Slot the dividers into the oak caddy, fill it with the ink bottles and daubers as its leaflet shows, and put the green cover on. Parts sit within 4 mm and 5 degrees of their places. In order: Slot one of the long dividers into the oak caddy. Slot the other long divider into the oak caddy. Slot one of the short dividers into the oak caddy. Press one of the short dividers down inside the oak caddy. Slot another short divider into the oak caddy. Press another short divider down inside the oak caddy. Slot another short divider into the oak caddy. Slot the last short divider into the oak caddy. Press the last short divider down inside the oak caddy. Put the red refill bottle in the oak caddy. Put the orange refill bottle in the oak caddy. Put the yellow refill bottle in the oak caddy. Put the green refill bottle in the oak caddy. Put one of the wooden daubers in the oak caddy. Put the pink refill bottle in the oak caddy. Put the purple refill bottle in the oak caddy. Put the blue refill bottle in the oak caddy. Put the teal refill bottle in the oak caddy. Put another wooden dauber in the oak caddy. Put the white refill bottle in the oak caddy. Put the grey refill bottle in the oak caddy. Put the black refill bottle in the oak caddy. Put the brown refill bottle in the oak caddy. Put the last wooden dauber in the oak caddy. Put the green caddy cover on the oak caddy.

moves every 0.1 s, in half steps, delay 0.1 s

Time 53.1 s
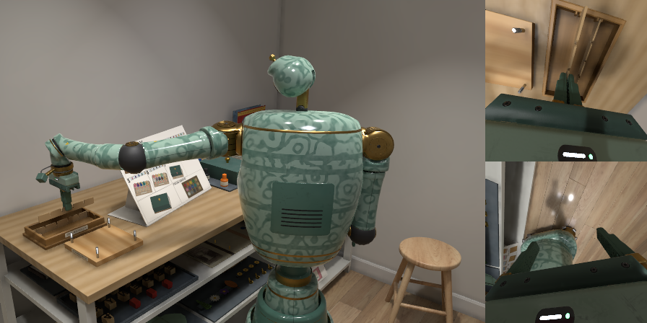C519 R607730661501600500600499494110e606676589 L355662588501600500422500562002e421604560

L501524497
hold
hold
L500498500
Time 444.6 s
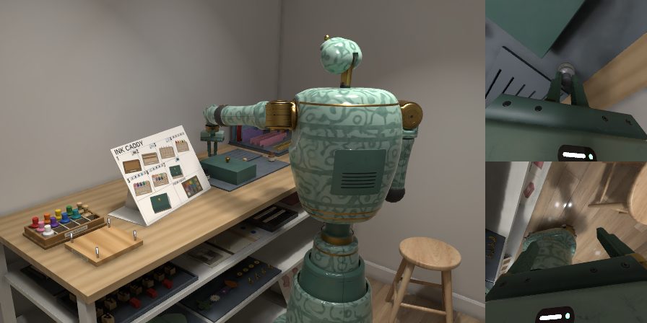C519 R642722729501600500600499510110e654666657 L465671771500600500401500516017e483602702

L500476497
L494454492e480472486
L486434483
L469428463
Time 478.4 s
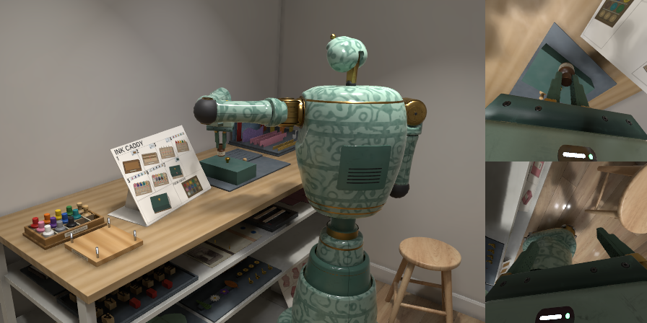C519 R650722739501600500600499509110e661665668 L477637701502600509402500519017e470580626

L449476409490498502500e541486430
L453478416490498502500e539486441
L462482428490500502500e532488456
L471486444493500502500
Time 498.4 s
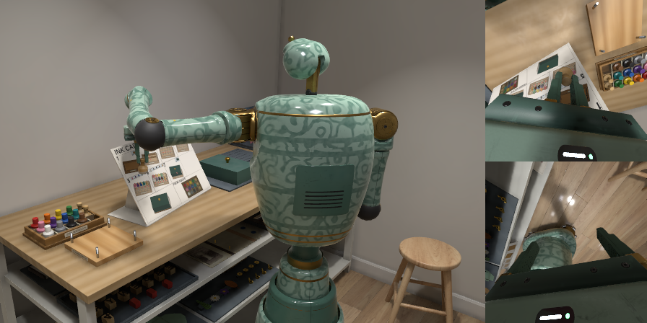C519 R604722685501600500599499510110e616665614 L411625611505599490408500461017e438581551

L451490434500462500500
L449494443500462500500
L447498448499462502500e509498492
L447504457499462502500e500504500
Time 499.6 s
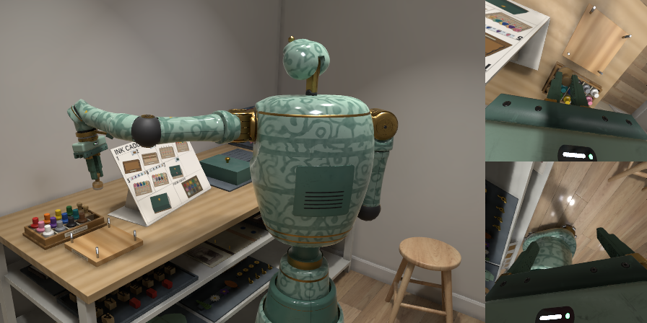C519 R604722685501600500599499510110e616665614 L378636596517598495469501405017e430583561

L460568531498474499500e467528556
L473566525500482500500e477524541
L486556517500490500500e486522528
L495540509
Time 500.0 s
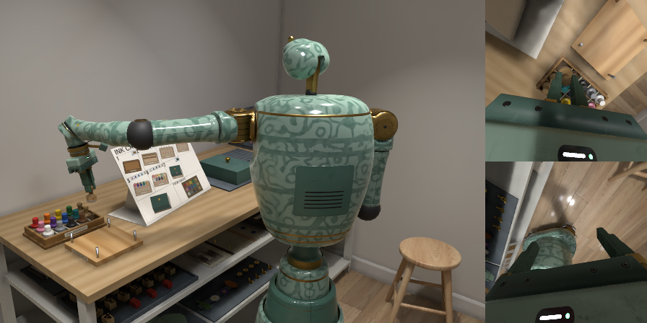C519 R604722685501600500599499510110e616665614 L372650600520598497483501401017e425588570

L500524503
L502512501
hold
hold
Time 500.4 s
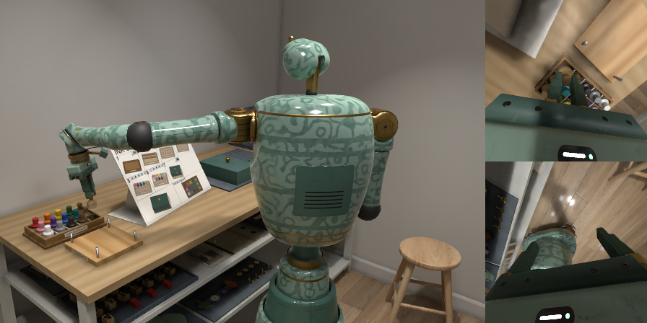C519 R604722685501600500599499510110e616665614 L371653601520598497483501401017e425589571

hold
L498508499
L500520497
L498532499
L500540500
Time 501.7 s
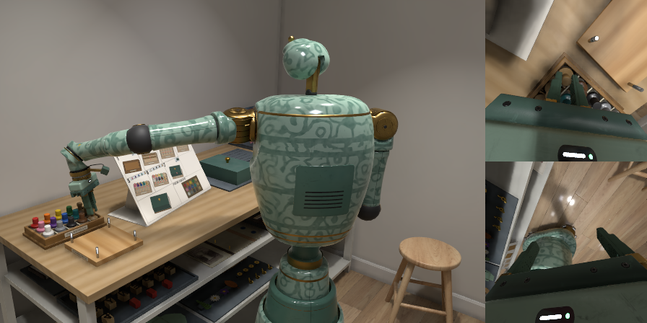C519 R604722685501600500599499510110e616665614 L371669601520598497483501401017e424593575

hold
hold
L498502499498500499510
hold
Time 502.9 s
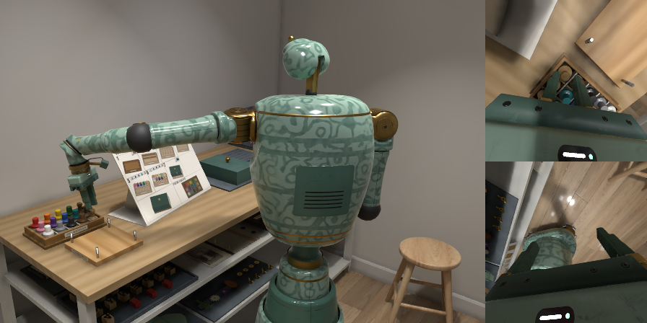C519 R604722685501600500599499510110e616665614 L372659600519598497482500402035e425590571

L516400485502512504500e520476456
L527396481502520507500e527470447
L537404479502526510500e534468442
L545414481502532510500e536474444
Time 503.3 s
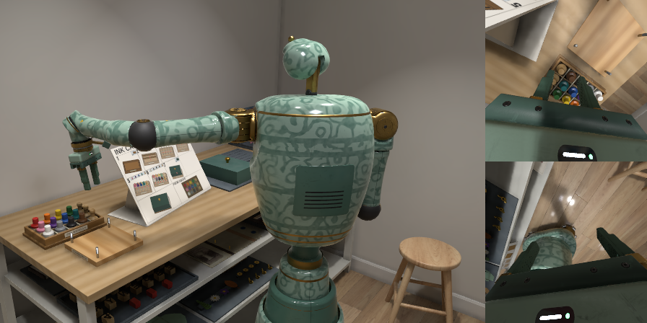C519 R604722685501600500599499510110e616666614 L377637597513599496469500405045e431584560

L550430491505534510500e537482448
L552444501505536510500e538488453
L555460516505536510500e530492465
L559468533505536507500e521498476
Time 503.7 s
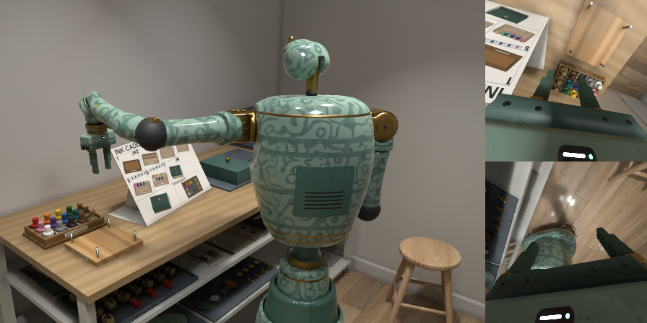C519 R604722685501600500599499510110e616666614 L387625597503600497446499416045e439582550

L565478551506536505500e512502486
L567486563507538504500e501504498
L568494577507538504500e492510506
L568500586506536502500e481510518
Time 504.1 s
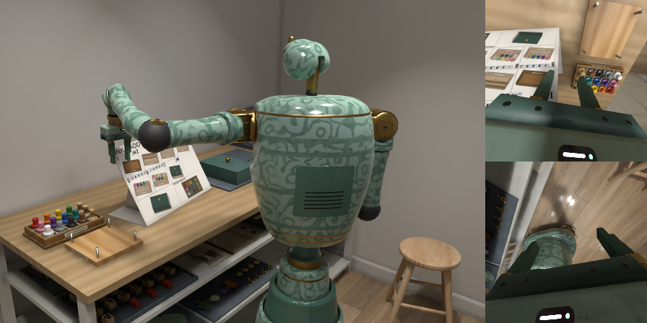C519 R604722685501600500599499510110e616665614 L401621610498600502425499434045e439583549

L567506590506534502500e472508532
L566508595506534502500e466512542
L566510595507534501500
L568512593507536501500
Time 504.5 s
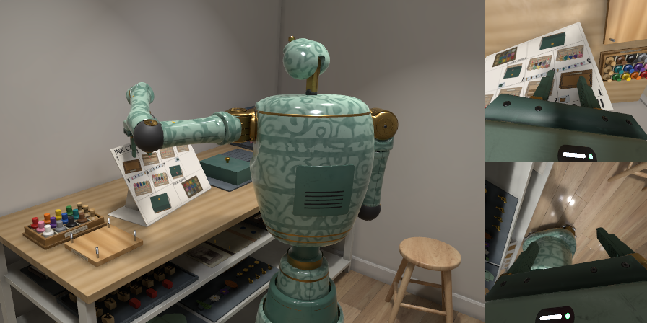C519 R604722685501600500599499510110e616665614 L415623629496600506411499454045e433584557

L566510592507536501500
L566510592509536502500e464510566
L566510589510536501500e467514572
L567510587508538499500e469510576
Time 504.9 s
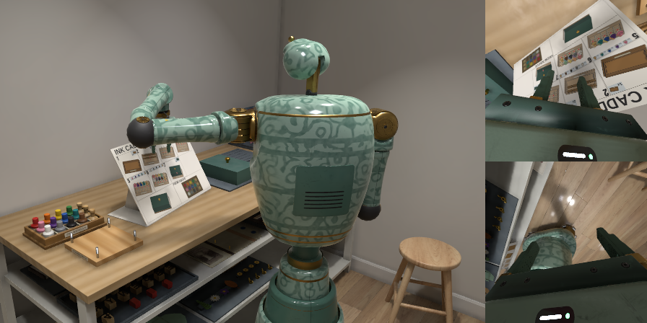C519 R604722685501600500599499510110e616665614 L429625649497599512402500479045e425586571

L565510583508538499500
L564510579508538499500
L564512579507538498500
L562514581506538500500
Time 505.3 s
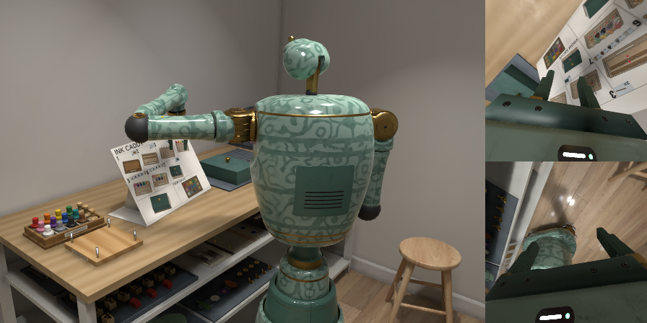C519 R604722685501600500599499510110e616665614 L442628666501599517400500507045e420586589

L561518582506538500500
L560520584503538500500
L560522584500538500500
L559526588497538500500
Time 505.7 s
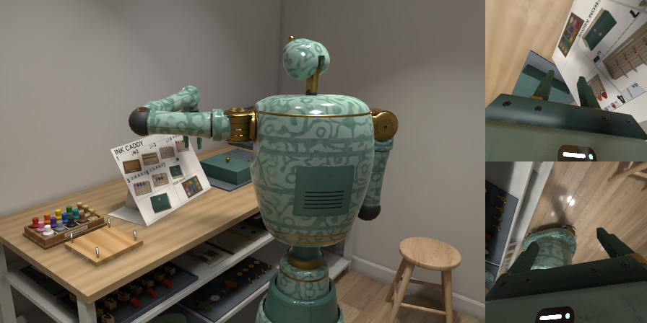C519 R604722685501600500599499510110e616665614 L455632684506598517406500535045e420586610

L557528590496538502500
L556530591497538503500e532504610
L556528588496536505500
L557524590495536506500
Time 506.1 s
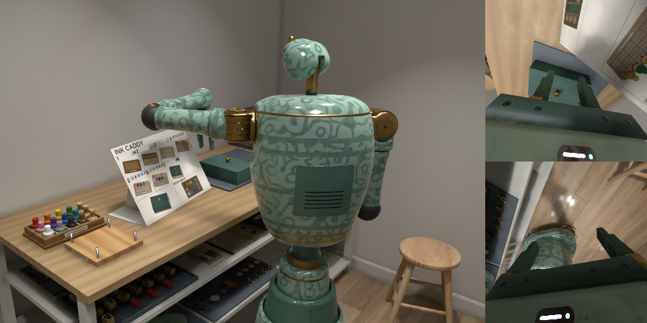C519 R604722685501600500599499510110e616665614 L467638703508599511419500559045e426587634

L559524588493536508500
L558522585492536509500
L557524578492534509500
L552526569495530509500
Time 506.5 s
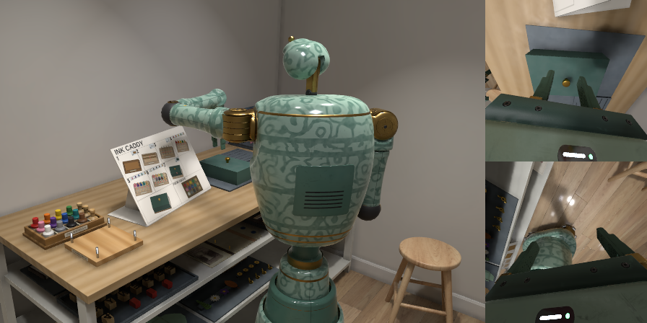C519 R604722685501600500599499510110e616665614 L478643719505600503435501576045e437589652

L541534554498524509500
L526542534499516507500
L514540517500508503500
L505530507502504501500
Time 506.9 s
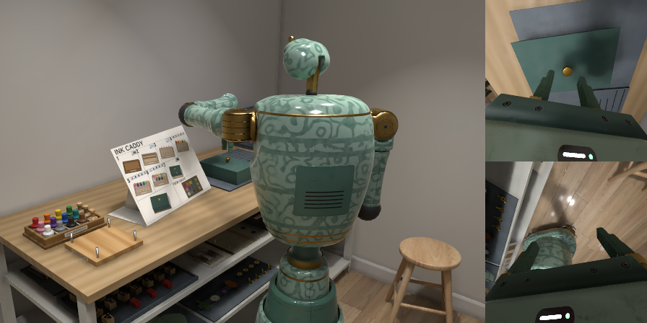C519 R604722685501600500599499510110e616665614 L485651729500600499447501585045e451593664

L500518503
hold
L500500500
hold
hold
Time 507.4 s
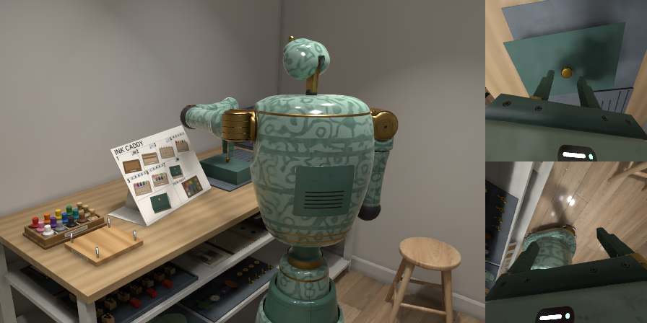C519 R604722685501600500599499510110e616665614 L486654730500600500448500586045e453595665

L500506500
L500516500501502498500
L498528499
L498534499500502500500
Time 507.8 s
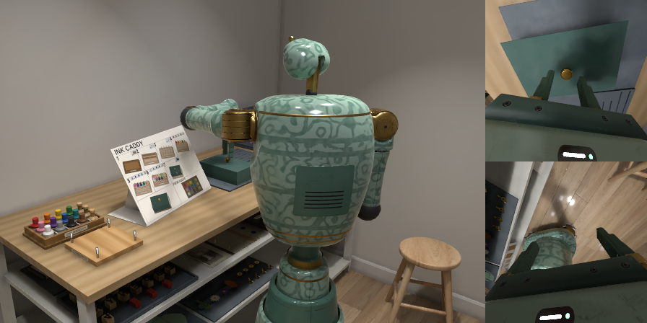C519 R604722685501600500599499510110e616665614 L485658730500600500449500586045e453597665

L500528500
L501520498
hold
L500502500
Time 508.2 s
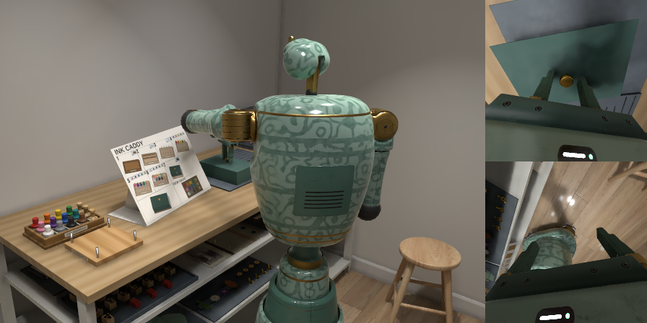C519 R604722685501600500599499510110e616665614 L485662729500600500450500586045e453600665

hold
L501500498500500500460
L501498498500500500460
L498498499500500500460
L498498499500500500490
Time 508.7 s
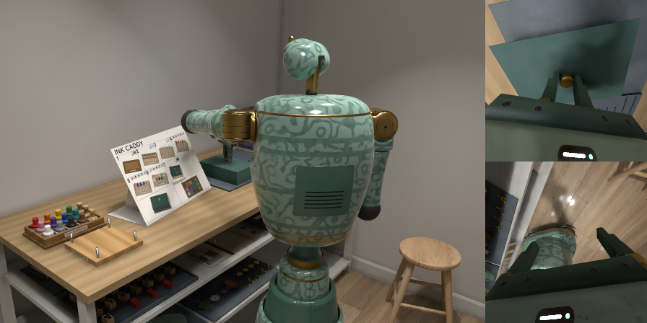C519 R604722685501600500599499510110e616665614 L485663730500600500450500586023e453600665

L500492500500500500490
L501482498500500500490
L497464497
L487444497501496498500
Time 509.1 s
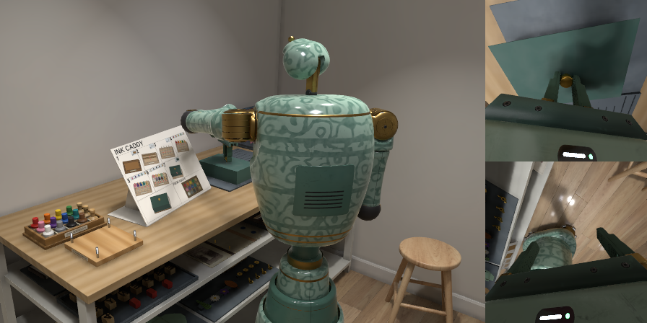C519 R604722685501600500599499510110e616665614 L485661730500600500450500586023e453599665

L467432495500488497500
L443428496500478497500
L422430496503470497500
L412436498504466495500
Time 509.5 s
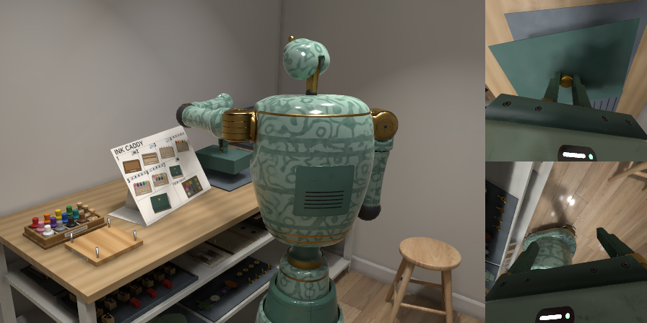C519 R604722685501600500599499510110e616665614 L478648729502600501442500581023e448592662

L410442504504466495500
L407444512507466495500
L412450516507466495500
L414456513507464495500
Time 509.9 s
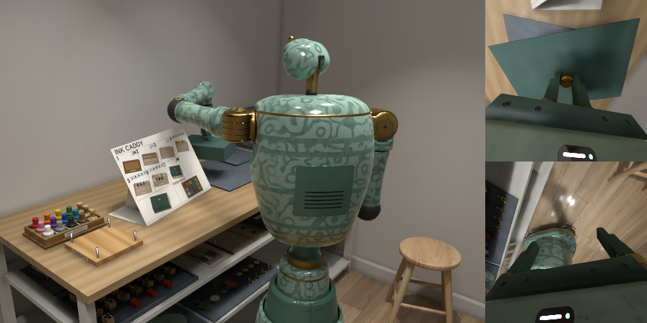C519 R604722685501600500599499510110e616665614 L457634730505600506421500562023e441586656

L421466506507464498500
L426476497506464500500
L430482492503462500500
L432486486503462500500
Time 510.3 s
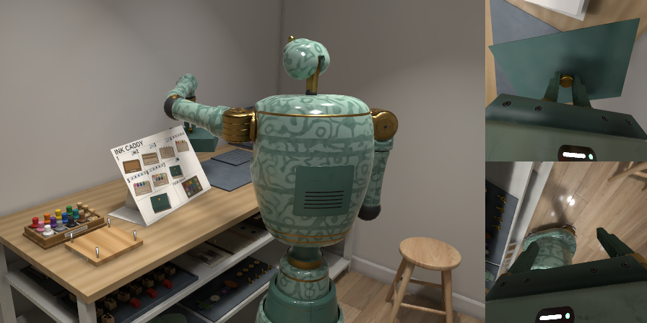C519 R604722685501600500599499510110e616665614 L442628731505599511409500541023e439584654

L434492482502464501500
L436494479502464501500
L437494477500464500500
L437496477500464500500
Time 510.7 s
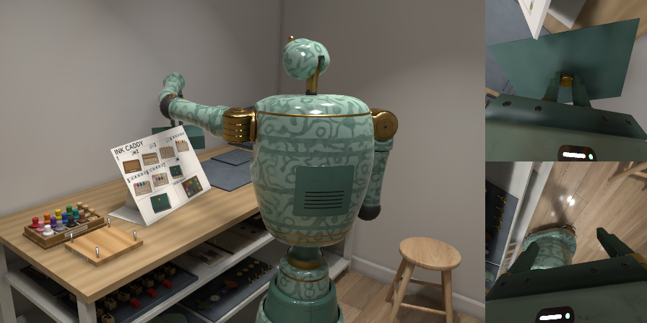C519 R604722685501600500599499510110e616665614 L427626728502599513401500514023e436583650

L439498476500464500500e489490485
L440498474500464500500
L444498476500466500500
L455498479502472501500
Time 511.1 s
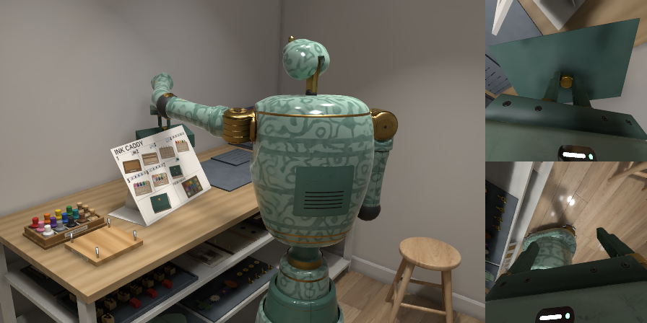C519 R604722685501600500599499510110e616665614 L412626723498599513401501484023e434581646

L466498484502480501500
L478498489500488500500
L488498495500492500500
hold
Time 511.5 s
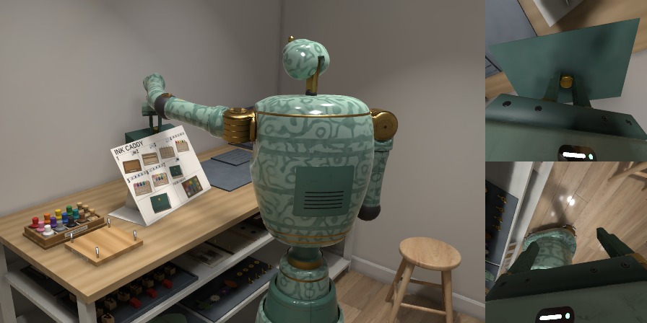C519 R604722685501600500599499510110e616665614 L405626720497599513404500471023e433581645

hold
hold
B498502500
B493507500
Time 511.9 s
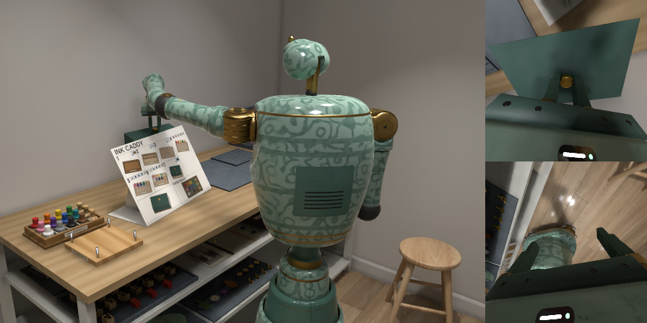C519 R604722685501600500599499510110e616665614 L405626720496599513405500470023e433581645

L498498496 B486513499
L495498493500500500500 B479520499
B474525499
B471527499
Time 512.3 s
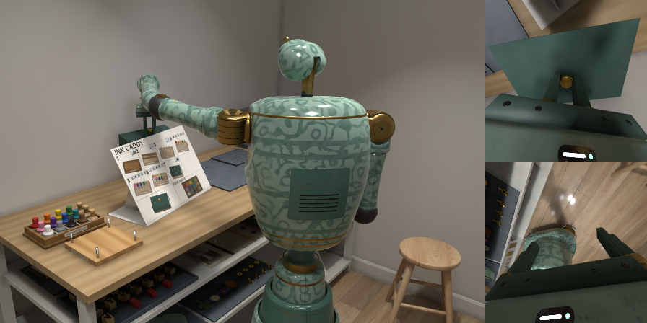C519 R597722676501600500599499510110e609665605 L398626710496599513405500470023e426581636

L503498500 B470528499
B473526500
B477522500
B482517500
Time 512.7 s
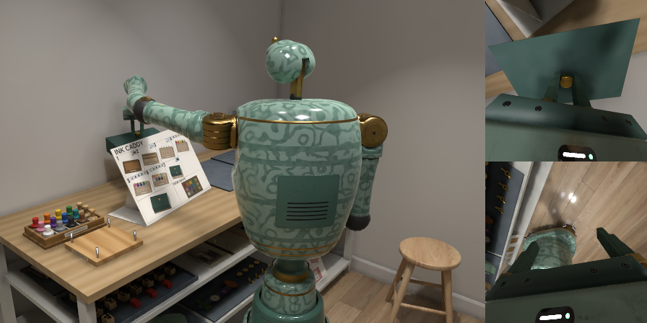C519 R587722663501600500599499510110e600665592 L389626698496599513405500470023e416581624

B489510499
hold
hold
hold
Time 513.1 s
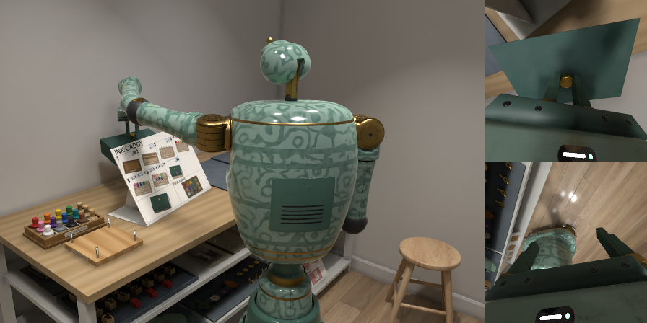C519 R585722660501600500600499510110e597665589 L387626695496599513405500470023e414581621

hold
hold
hold
hold
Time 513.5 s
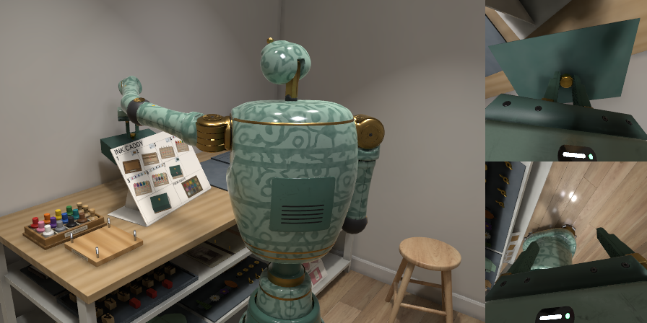C519 R585722660501600500600499510110e597665589 L387626695496599513405500470023e414581621

L495496490
L487494478498498499500
L474488462
L465486446496498499500
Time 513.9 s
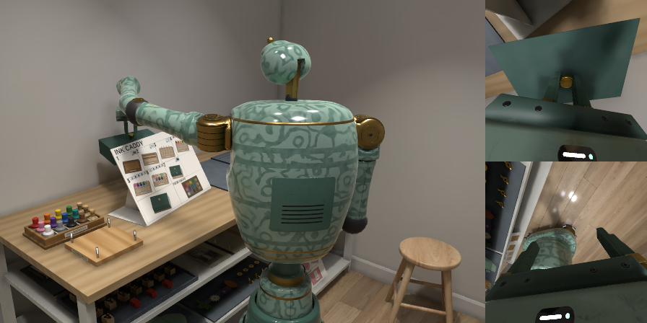C519 R585722660501600500600499510110e597665589 L384626691496599512405500469023e412581618

L452484427494496498500
L444484415494496498500
L443488406496496499500
L446492406496494499500
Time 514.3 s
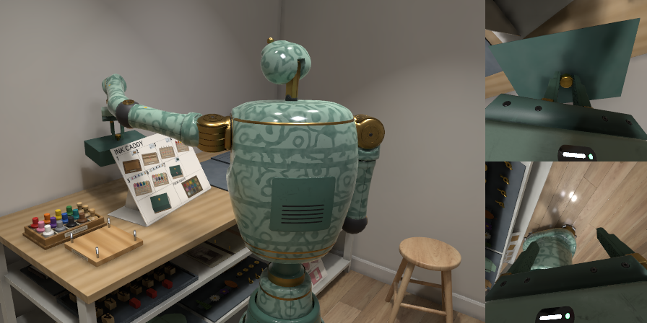C519 R585722660501600500600499510110e597665589 L373623674497600508406500467023e406581605

L447496405496494499500
L450500405496496499500
L453506401496496499500
L454508400496494499500
